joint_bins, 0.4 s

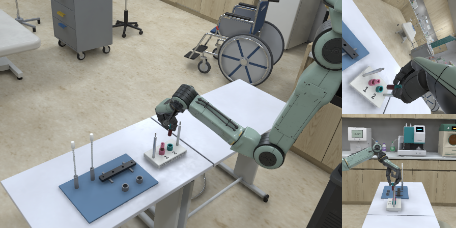R joints -19 5 108 -30 -85 10, 570 58 901, -5 -37 -93, 100 -6 -3, 9, tips 20 40 149, 31 68 150, 8 69 150, -13 50 71. Torso joints 711. Camera -179 942 1742, 54 -63 -56, -71 -69 9

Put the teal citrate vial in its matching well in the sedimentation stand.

139 123 103 133 161 134 0 128 128 128 128 128 128 128 128 128 128 128 128 128
